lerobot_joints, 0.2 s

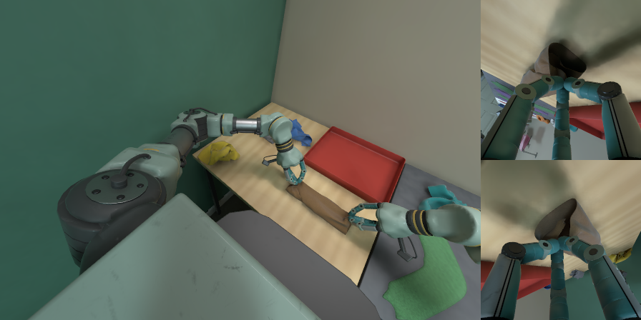R joints 59 46 -71 104 -113 74 99, 479 -117 48, 4 56 -83, -35 79 51, 0, tips 0 -10 143, 7 -1 147, -7 -2 147. L joints 63 41 -74 97 -108 76 90, 490 96 49, -4 -56 -83, 44 73 -52, 2, tips 0 13 144, 8 0 146, -6 0 147. Torso joints 361. Base. Camera 85 49 591, 49 41 -77, 64 -77 0
{"right_j1.pos": 58.7, "right_j2.pos": 45.7, "right_j3.pos": -70.6, "right_j4.pos": 104.0, "right_j5.pos": -113.0, "right_j6.pos": 74.0, "right_j7.pos": 99.5, "right_grip.pos": 0, "right_thumb_x.pos": 0.0, "right_thumb_y.pos": -9.9, "right_thumb_z.pos": 142.7, "right_index_x.pos": 6.5, "right_index_y.pos": -1.2, "right_index_z.pos": 146.8, "right_middle_x.pos": -6.9, "right_middle_y.pos": -2.4, "right_middle_z.pos": 147.3, "left_j1.pos": 62.8, "left_j2.pos": 41.0, "left_j3.pos": -74.2, "left_j4.pos": 97.2, "left_j5.pos": -108.0, "left_j6.pos": 75.8, "left_j7.pos": 89.6, "left_grip.pos": 1, "left_thumb_x.pos": 0.0, "left_thumb_y.pos": 13.2, "left_thumb_z.pos": 144.3, "left_index_x.pos": 7.8, "left_index_y.pos": 0.4, "left_index_z.pos": 146.4, "left_middle_x.pos": -5.9, "left_middle_y.pos": -0.1, "left_middle_z.pos": 147.1, "t1.pos": 361.2, "forward.pos": 0.0, "left.pos": 0.0, "turn_left.pos": 0.0}

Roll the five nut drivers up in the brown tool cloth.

{"right_j1.pos": 59.1, "right_j2.pos": 45.2, "right_j3.pos": -70.9, "right_j4.pos": 102.9, "right_j5.pos": -113.1, "right_j6.pos": 74.4, "right_j7.pos": 99.3, "right_grip.pos": 3, "right_thumb_x.pos": 0.0, "right_thumb_y.pos": -8.4, "right_thumb_z.pos": 141.8, "right_index_x.pos": -8.7, "right_index_y.pos": -5.2, "right_index_z.pos": 138.2, "right_middle_x.pos": 9.0, "right_middle_y.pos": -5.0, "right_middle_z.pos": 138.0, "left_j1.pos": 63.0, "left_j2.pos": 40.6, "left_j3.pos": -74.5, "left_j4.pos": 96.4, "left_j5.pos": -108.3, "left_j6.pos": 76.1, "left_j7.pos": 89.6, "left_grip.pos": 2, "left_thumb_x.pos": 0.0, "left_thumb_y.pos": 8.4, "left_thumb_z.pos": 142.1, "left_index_x.pos": -7.3, "left_index_y.pos": 3.9, "left_index_z.pos": 138.4, "left_middle_x.pos": 9.8, "left_middle_y.pos": 5.9, "left_middle_z.pos": 137.7, "t1.pos": 361.2, "forward.pos": 0.1, "left.pos": 0.1, "turn_left.pos": 0.0}
